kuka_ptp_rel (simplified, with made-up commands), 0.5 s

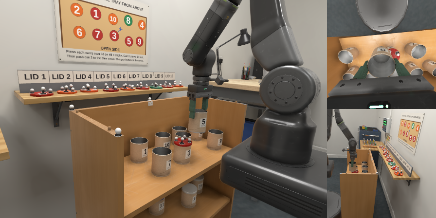R joints 1 27 118 1 35 1, 373 -67 202, 0 1 -100, 5 100 1, 70. Torso joints 386. Base. Camera -37 589 390, 66 -72 -22, -73 -68 4

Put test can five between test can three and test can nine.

PTP_REL {A1 11.62, A2 5.99, A3 -2.57, A4 -0.01, A5 -3.39, A6 -11.62}
GRIP(62.5)
